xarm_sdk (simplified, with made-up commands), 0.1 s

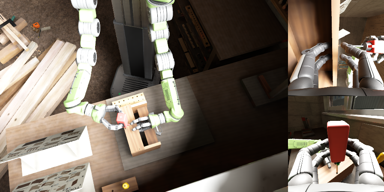R 614 130 1136, 4 99 -14, 100 -4 3, 35, tips 18 -22 144, 18 29 147, -18 29 147, -18 -22 144. L 597 177 972, 53 -85 0, -1 0 100, 23, tips 19 19 147, 18 -20 147, -18 -19 146, -18 19 147. Base. Camera 888 334 2208, -37 -11 -92, -24 97 -2
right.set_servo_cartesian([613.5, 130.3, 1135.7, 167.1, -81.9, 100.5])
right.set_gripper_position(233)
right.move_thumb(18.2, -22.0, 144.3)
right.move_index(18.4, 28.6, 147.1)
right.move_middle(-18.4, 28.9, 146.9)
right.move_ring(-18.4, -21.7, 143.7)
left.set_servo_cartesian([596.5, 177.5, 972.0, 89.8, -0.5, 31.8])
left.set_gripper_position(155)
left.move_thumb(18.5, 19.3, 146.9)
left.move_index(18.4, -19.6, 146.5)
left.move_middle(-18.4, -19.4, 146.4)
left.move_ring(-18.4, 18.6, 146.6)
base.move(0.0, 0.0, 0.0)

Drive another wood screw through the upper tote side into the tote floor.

right.set_servo_cartesian([613.1, 130.6, 1114.5, 178.0, -80.9, 88.9])
right.set_gripper_position(132)
right.move_thumb(18.0, 14.3, 125.2)
right.move_index(18.4, -27.2, 111.1)
right.move_middle(-18.4, -26.0, 111.9)
right.move_ring(-18.4, 25.5, 114.5)
left.set_servo_cartesian([598.1, 177.9, 970.7, 89.8, -0.4, 31.8])
left.set_gripper_position(153)
left.move_thumb(18.5, 19.5, 146.9)
left.move_index(18.4, -19.8, 146.8)
left.move_middle(-18.4, -19.7, 146.7)
left.move_ring(-18.4, 18.7, 146.6)
